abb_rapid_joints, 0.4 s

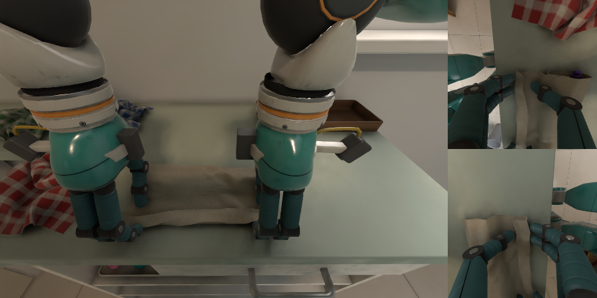R joints 78 40 -86 115 78 -77 -88, 313 -59 821, -9 0 -100, -100 1 9, 26, tips 0 -22 145, 12 21 147, -12 21 146. L joints 102 47 -117 120 -92 50 88, 310 129 822, -11 1 -99, 99 -1 -11, 26, tips 0 22 145, 12 -21 147, -12 -21 147. Torso joints 486. Base. Head 0 42. Camera 192 0 1050, 74 0 -67, 0 -100 0
T_ROB_R: MoveAbsJ [78.1,39.9,-85.5,114.8,77.8,-77.1,-87.5], vmax, fine, tool0;
T_ROB_R: g_MoveTo 25.8;
T_ROB_R: Set_thumb [0.0,-22.2,145.5];
T_ROB_R: Set_index [11.5,20.7,146.5];
T_ROB_R: Set_middle [-11.5,20.7,146.4];
T_ROB_L: MoveAbsJ [102.1,46.9,-117.3,120.2,-91.6,49.6,87.8], vmax, fine, tool0;
T_ROB_L: g_MoveTo 26.1;
T_ROB_L: Set_thumb [0.0,22.0,145.4];
T_ROB_L: Set_index [11.5,-21.2,146.6];
T_ROB_L: Set_middle [-11.5,-21.4,146.8];
Set_torso [486.3];
Set_base [0.0,0.0,0.0];
Set_head [-0.1,42.0];

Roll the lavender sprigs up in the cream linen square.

T_ROB_R: MoveAbsJ [77.4,39.9,-86.2,118.8,75.8,-77.5,-83.3], vmax, fine, tool0;
T_ROB_R: g_MoveTo 26.0;
T_ROB_R: Set_thumb [0.0,-22.3,145.4];
T_ROB_R: Set_index [11.5,20.9,146.4];
T_ROB_R: Set_middle [-11.5,20.9,146.3];
T_ROB_L: MoveAbsJ [102.8,46.6,-118.9,124.3,-95.1,48.4,93.3], vmax, fine, tool0;
T_ROB_L: g_MoveTo 26.3;
T_ROB_L: Set_thumb [0.0,22.0,145.3];
T_ROB_L: Set_index [11.5,-21.3,146.6];
T_ROB_L: Set_middle [-11.5,-21.5,146.7];
Set_base [-0.2,0.0,0.0];
